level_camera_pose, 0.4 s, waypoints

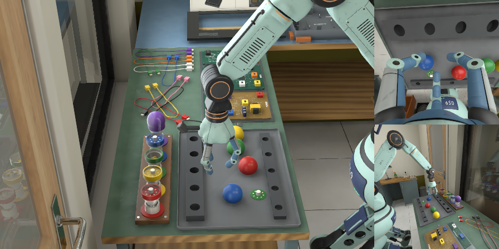R 49 962 1234, -1 100 0, 54 0 84, 49, tips 0 -34 147, 28 16 147, -28 16 147. Base. Camera 1061, -2 56 83, 100 3 0
R512741559499600500554500584049t500500500i500500500m500500500 B500500500

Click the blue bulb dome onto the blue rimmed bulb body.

R523745549499600500567500574071t500489500i510506500m490506500
